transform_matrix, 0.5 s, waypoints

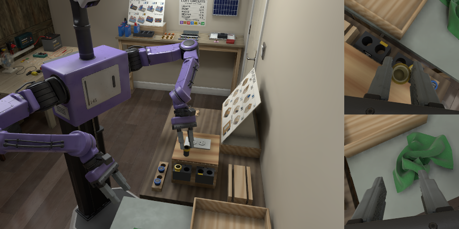R 508 -278 234, 63 13 -77, 20 -98 0, 50. L 537 67 228, 46 -38 -80, -63 -77 0, 29. Base. Camera 1010 -668 934, -51 68 -54, 80 60 1
right matrix: 0.749 0.202 0.631 0.508 0.155 -0.979 0.129 -0.278 0.644 0.001 -0.765 0.234; gripper: 0.050
left matrix: 0.617 -0.635 0.465 0.537 -0.507 -0.773 -0.382 0.067 0.601 0.000 -0.799 0.228; gripper: 0.029
base: 0.000 0.000 0.000

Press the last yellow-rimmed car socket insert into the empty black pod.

right matrix: 0.749 0.203 0.631 0.508 0.155 -0.979 0.130 -0.277 0.644 0.001 -0.765 0.234
left matrix: 0.614 -0.634 0.471 0.611 -0.510 -0.773 -0.377 0.071 0.603 -0.008 -0.798 0.190; gripper: 0.000
